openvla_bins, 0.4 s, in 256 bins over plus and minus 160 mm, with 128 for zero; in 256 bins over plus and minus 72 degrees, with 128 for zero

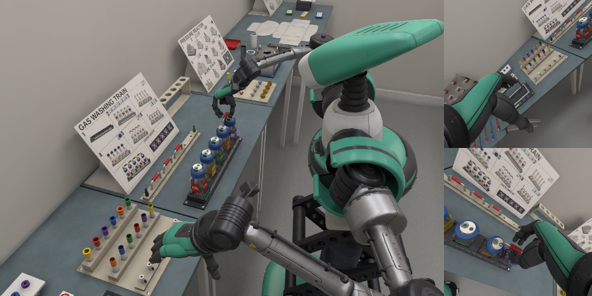R 13 -129 1351, 9 79 61, -91 -17 37, 25, tips 15 26 125, 24 67 126, 6 67 126, -9 40 65, -22 40 57. L -64 226 703, 3 79 62, 86 29 -41, 96, tips 15 12 123, 21 -106 124, 4 -106 125, -13 -107 122, -28 -104 102. Base. Camera 908, -2 -79 -62

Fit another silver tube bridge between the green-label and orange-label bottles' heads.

126 120 121 128 128 128 72 128 127 128 127 130 128 128 129 128 128 128 128 129 127 129 128 128 128 128 128 128 255 128 128 128 128 128 128 128 128 128 128 128 128 128 128 128 128 128 128
